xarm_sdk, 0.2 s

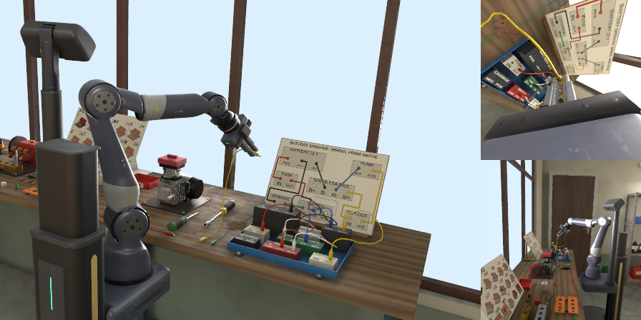R 408 -238 301, 59 -39 -71, 76 -3 65, 11. Base. Camera -975 -823 674, 88 40 -26, 43 -90 7
arm.set_servo_cartesian([407.7, -238.1, 300.8, 137.3, 16.3, 73.4])
arm.set_gripper_position(81)
base.move(0.0, 0.0, 0.0)

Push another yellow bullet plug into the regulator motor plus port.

arm.set_servo_cartesian([385.1, -288.2, 297.5, 139.4, 2.6, 61.2])
arm.set_gripper_position(4)
base.move(0.0, -0.2, 0.0)
